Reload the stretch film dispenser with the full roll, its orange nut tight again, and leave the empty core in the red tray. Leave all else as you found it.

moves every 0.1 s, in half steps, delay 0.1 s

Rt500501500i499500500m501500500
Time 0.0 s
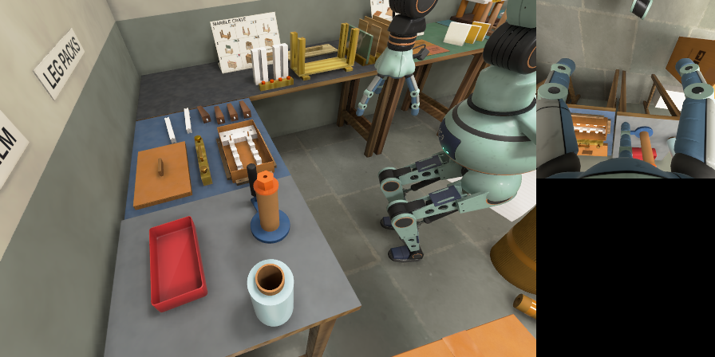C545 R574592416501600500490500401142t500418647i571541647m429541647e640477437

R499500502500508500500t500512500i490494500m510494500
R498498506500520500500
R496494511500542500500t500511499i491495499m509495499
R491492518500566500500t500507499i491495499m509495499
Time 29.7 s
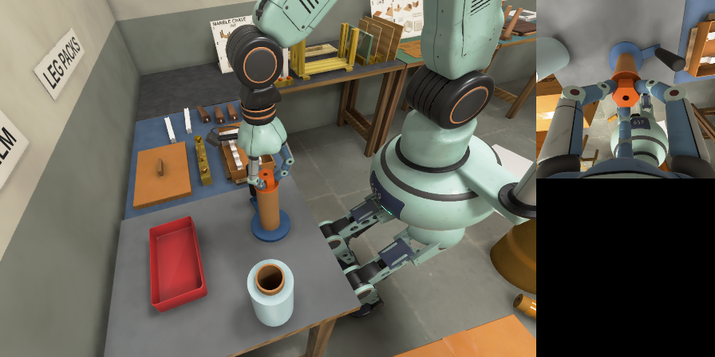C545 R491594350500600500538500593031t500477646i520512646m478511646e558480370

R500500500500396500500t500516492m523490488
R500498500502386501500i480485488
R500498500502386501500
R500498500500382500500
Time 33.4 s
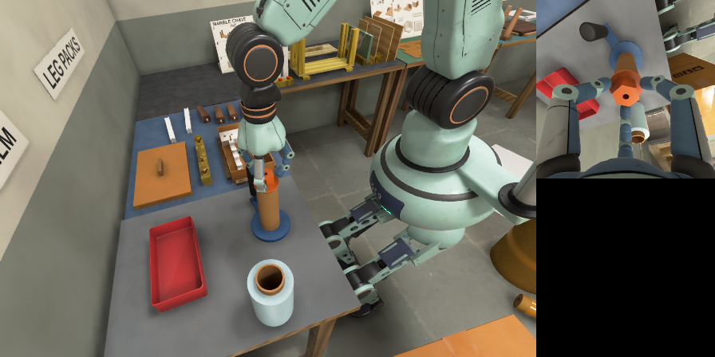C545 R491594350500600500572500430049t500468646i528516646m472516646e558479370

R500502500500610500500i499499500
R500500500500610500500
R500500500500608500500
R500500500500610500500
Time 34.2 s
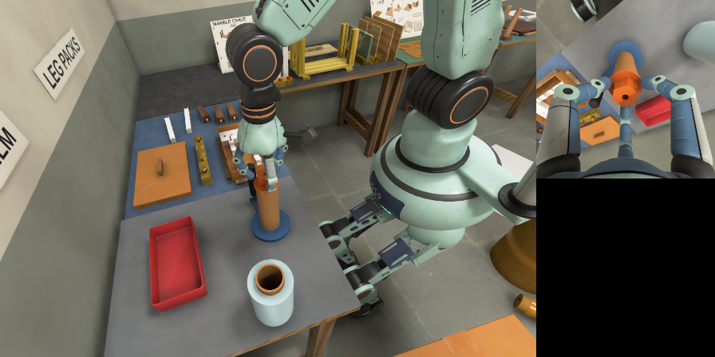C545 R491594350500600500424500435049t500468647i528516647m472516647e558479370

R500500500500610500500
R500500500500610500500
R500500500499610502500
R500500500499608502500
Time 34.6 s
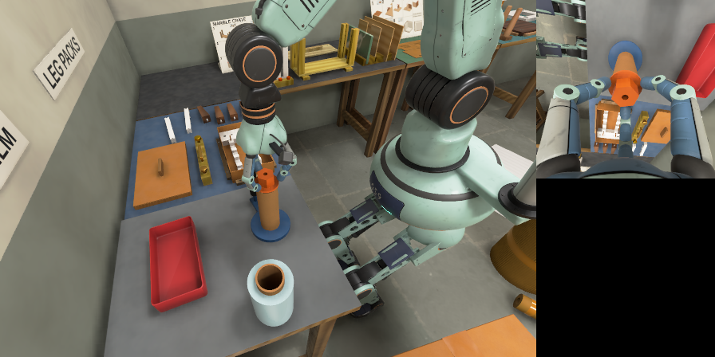C545 R491594350500600500401500513049t500468647i528516647m472516647e558480370

R500498500498610499500
R500500500498610499500
R500500500500610500500
R500500500500608500500
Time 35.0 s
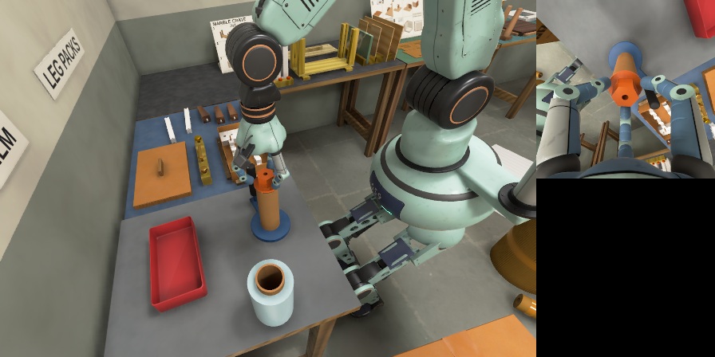C545 R491594350500600500443500582049t500468647i528516647m472516647e558479370

R500500500500610500500
R500500500500608500500
R500500500500588500500
R500500500500564500500
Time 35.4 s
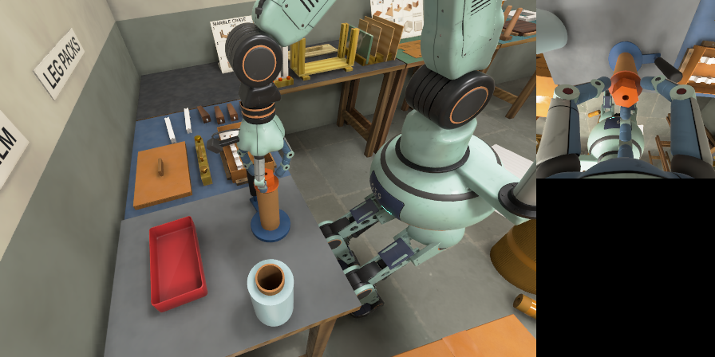C545 R491594350500600500521500598049t500468647i528516647m472516647e558480370

R500500500500536500500
hold
hold
Rt500506500i495497500m506497500
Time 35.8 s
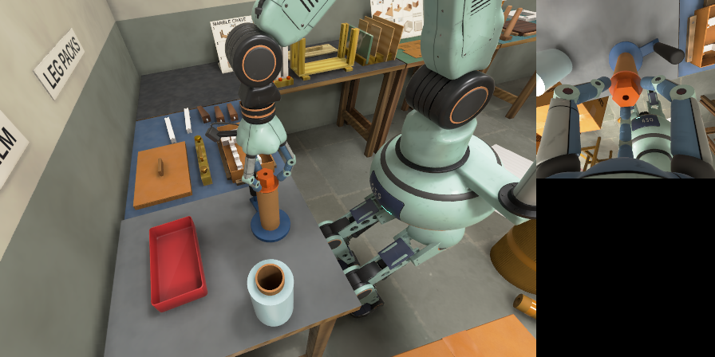C545 R491594350500600500550500587049t500468647i528516647m472516647e558480370

R500500500500496500500t500512500i490494500m511494500
R500502500500494500500t500509500i492496500m508496500
R500502500500488500500t500506498i493496498m508496497
R500500500500470500500t500511495i486492493m515491492
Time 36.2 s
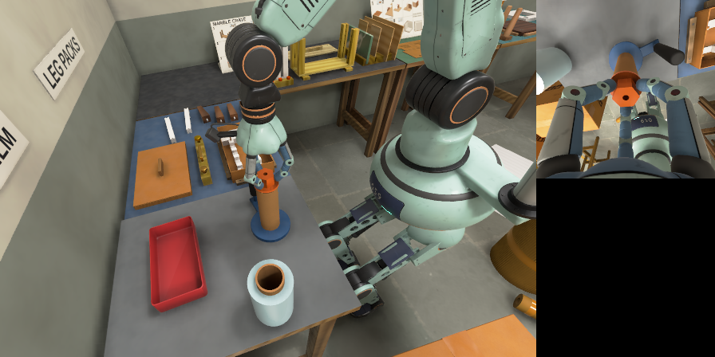C545 R491594350500600500548500588032t500477647i521512647m479512647e558480370

R500500500500448500500t500513494i484490492m518490491
R500500500500418500500
R500500500500396500500i486490493
R500500500500388500500m517492492
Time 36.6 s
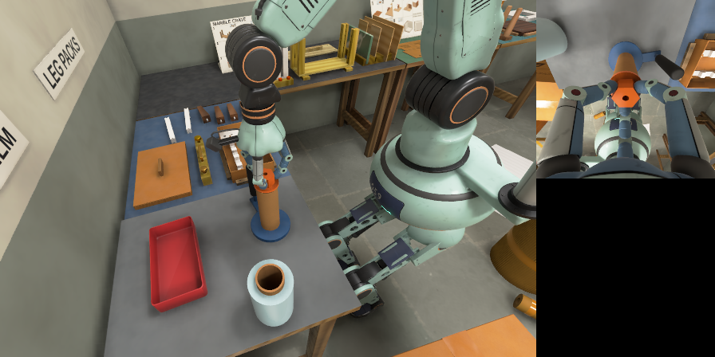C545 R491594350500600500520500598029t500478646i519512646m479511646e558480370

R500500500500384500500t500513494i485489492m519492491
R500500500500382500500t500515493i483488490m521490489
R500500500500382500500t500517492i481487489m523489488
R500500500500386500500t500518492i480486488m524489487
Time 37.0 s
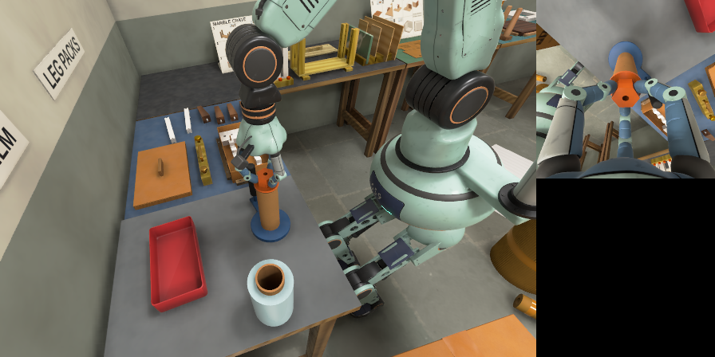C545 R491594350500600500439500579029t500478646i519512646m480511646e558480370

R500500500500384500500
R500500500500382500500
R498500499500384500500
R498500499502384501500
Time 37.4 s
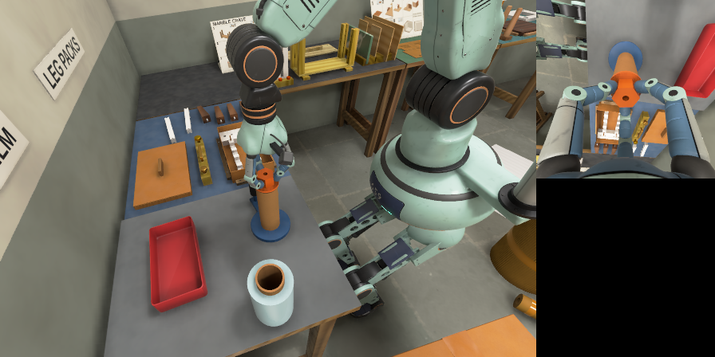C545 R491594350500600500400500492028t500478646i519511646m480511646e558479370

R500500500502384501500
R500500500500384500500
R498500499500384500500
R498500499500384500500
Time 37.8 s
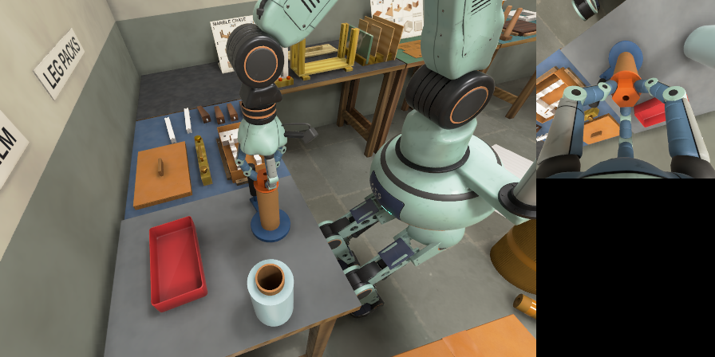C545 R491594350500600500434500425028t500478646i519511646m481511646e558479370

R500498500500384500500
R500498500500384500500
R501500498502382501500
R501500498502384501500
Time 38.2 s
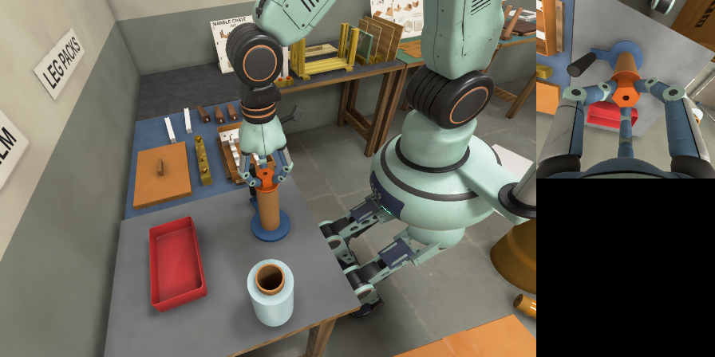C545 R491594350500600500526500403028t500478646i520511646m481511646e558479370

R500498500500384500500
R500498500500386500500
R500496500500388500500m522487487
R500496500500408500500
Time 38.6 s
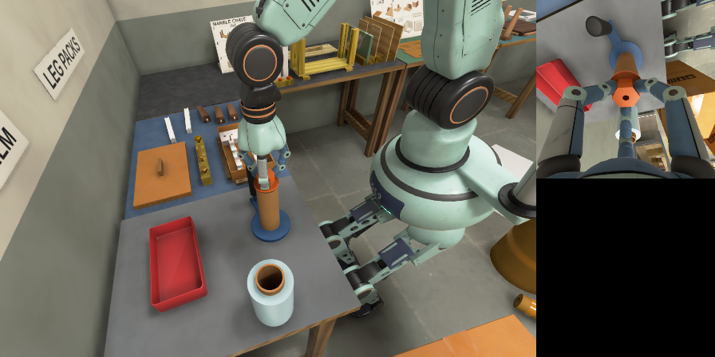C545 R491594350500600500591500459028t500478646i520510646m481511646e558479370

R500498500500434500500
R500500500500464500500
hold
Rt500515493i481490490m519489490
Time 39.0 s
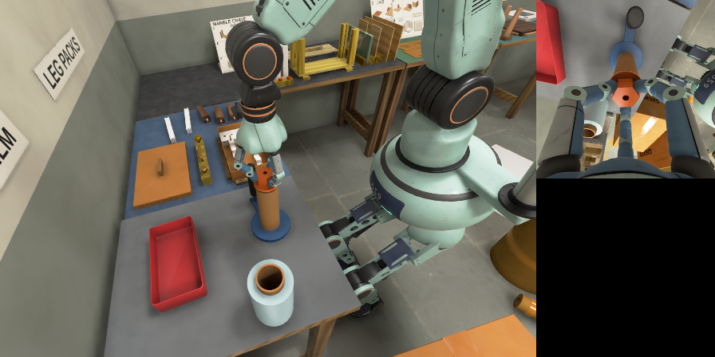C545 R491593350500600500600500510028t500478646i520511646m481511646e558479370

Rt500512495i485492493m515491493
R500498500
R500488500m516491492
R500476500
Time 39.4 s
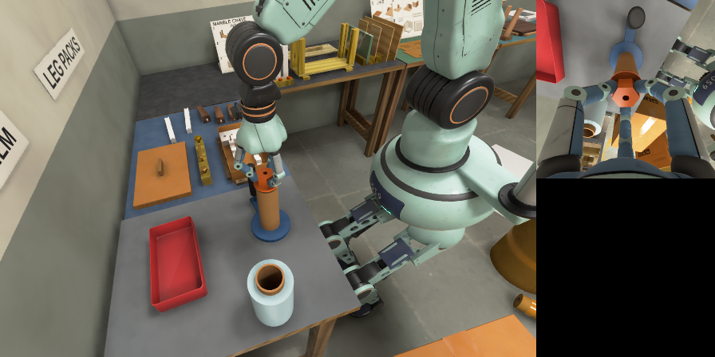C545 R491593350500600500600500510029t500478646i519511646m480511646e558479370

R497460501500502500500
R489450500500506500500
R469462504500518500500t500513494i484490492m517491491
R445486506500530500500t500515493i482489490m520489489
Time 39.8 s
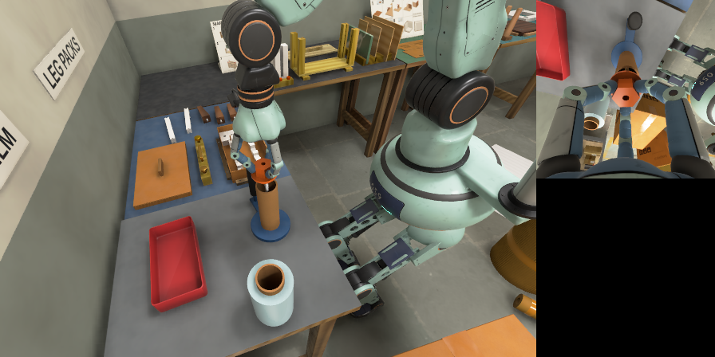C545 R490585350500600500600500508029t500478646i519511646m480511646e562478371

R426514505500540500500t500517492i480487488m522488488
R419534507500544500500t500518491i479487487m523487487
R419550507500544500500
R425562507502542501500
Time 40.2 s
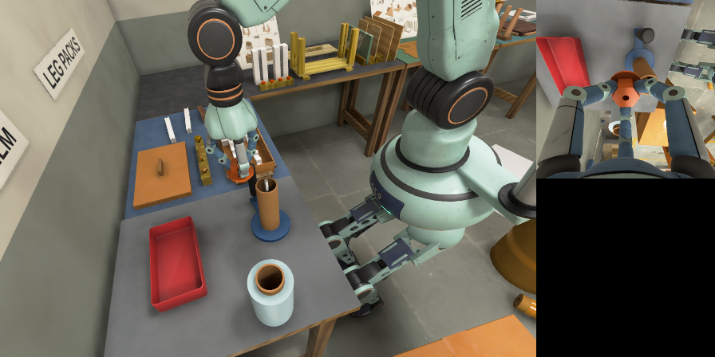C545 R475587351500600500598500480028t500478646i519511646m480511646e550483369

R440574506501532503500
R454584505499524502500
R470594502499518502500
R481596500499510502500
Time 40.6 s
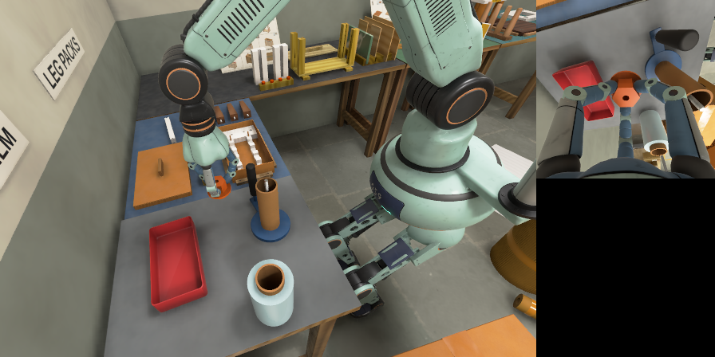C545 R461603353501600500590499456028t500478646i519511646m480511646e533493366

R492594499499504502500
R497590501
R500572500
R500552500
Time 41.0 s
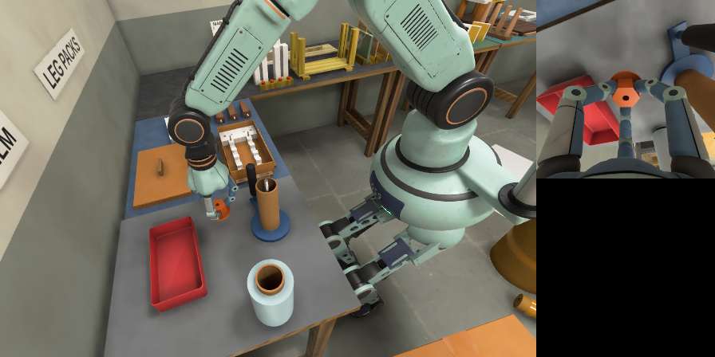C545 R459624353500600500587500451028t500478646i519511646m480511646e523503364

R500532500
R500518500t500512495i485491493m516491492
Ri486491493
R503504499t500513494i485490492m517490491
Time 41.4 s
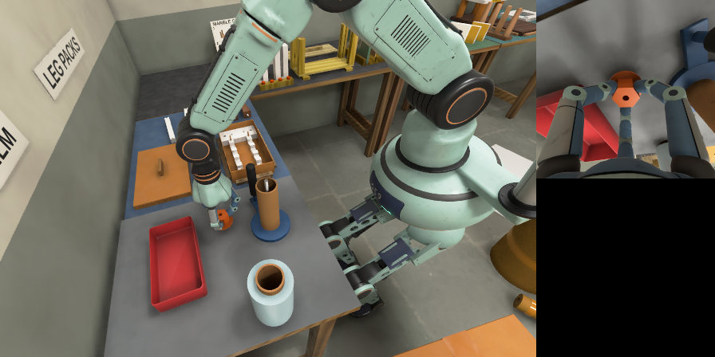C545 R459631353500600500587500451028t500478646i519511646m480511646e519507364

Rt500515493i482489490m519489490
Rt500517492i480488489m521488488
Rt500514494i484490492m517490491
Rt500505499i494496498m506497498
Rt500499500i501500500m499501500
Rt500497500i503502500m497502500
Rt500495500i504502500m496502500
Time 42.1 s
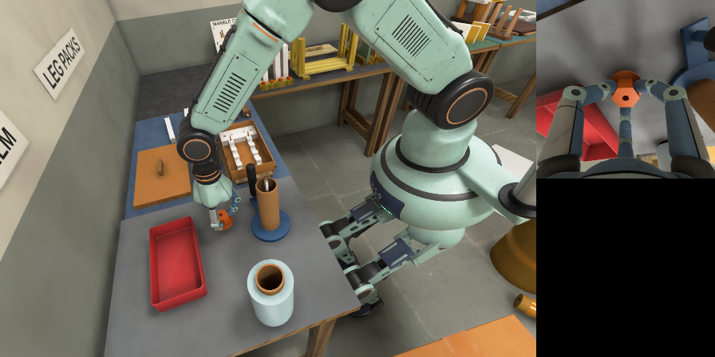C545 R459631353500600500587500451030t500477646i520511646m479511646e520507364

Rt500482500i515509500m485509500
hold
Rt500488500m490506500
Ri504503500
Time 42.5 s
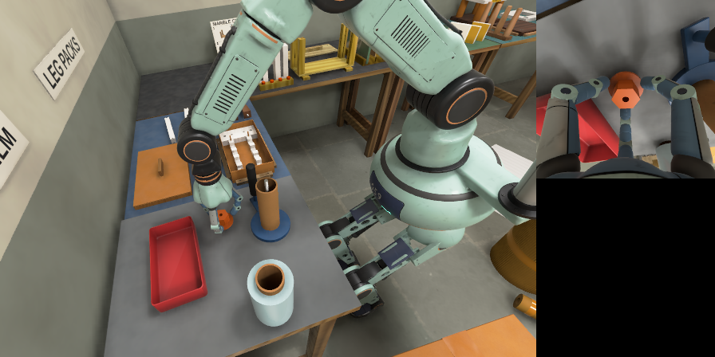C545 R459632353500600500587500451050t500466647i528516646m471516646e519507364

hold
R500498500
R499488502
R500472500
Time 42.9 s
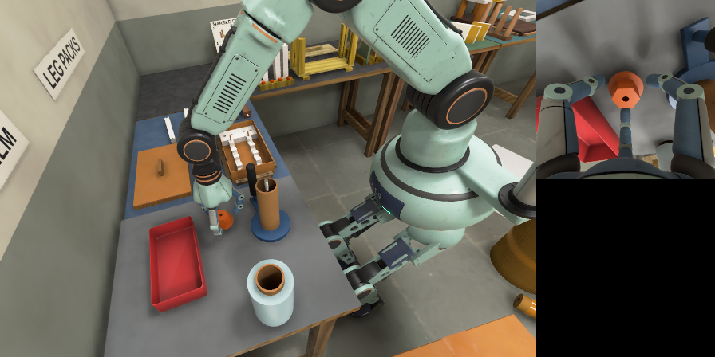C545 R459632353500600500587500451066t500459646i535521646m465520646e519507364

R500444500
R504420499
R511404500
R520400499
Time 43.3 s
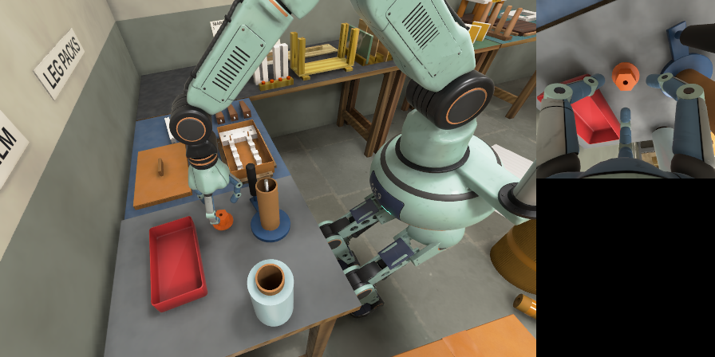C545 R459618353499600500587500451066t500459646i535521646m465520646e525501365

R537404496
R553412496
R572430494
R587448493
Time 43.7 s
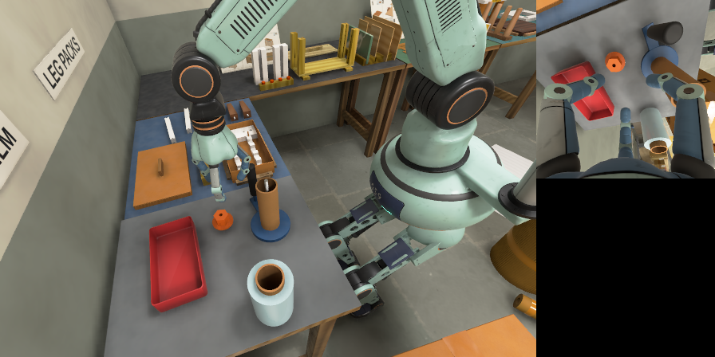C545 R469598352499600499587501451066t500459646i535521646m465520646e539489367

R590464492501500498500
R584476492
R561486494
R537492496
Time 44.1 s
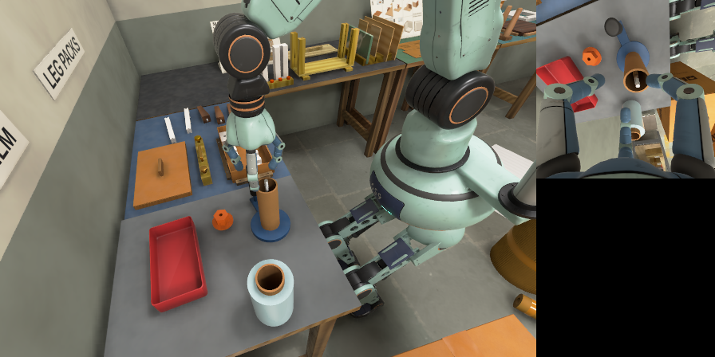C545 R487590350499600500587501451066t500459646i535521646m465520646e556480370

R516496497
hold
hold
R500500500
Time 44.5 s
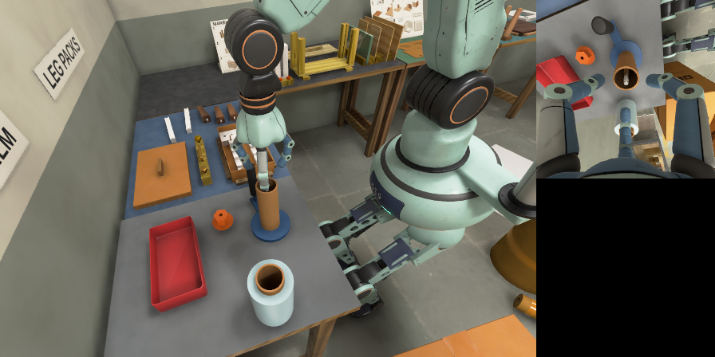C545 R491589350500600500587500451066t500459646i535521646m465520646e561478371

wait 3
R500508500t500502500i498499500m503499500
R500520500t500508499i491494499m510494498
R500536500t500503500i497498500m504498500
R500548500t500500501i501500500m499501500
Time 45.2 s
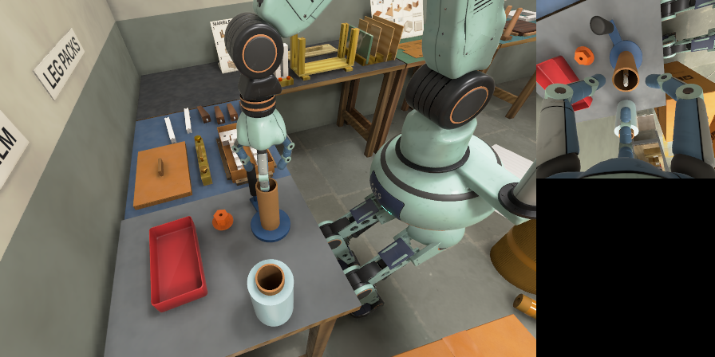C545 R491591350500600500587500451064t500460646i535520646m466520646e559479371

R502552501t500497501i504502501m495503501
R502550501t500498500
R500538500
R500526500
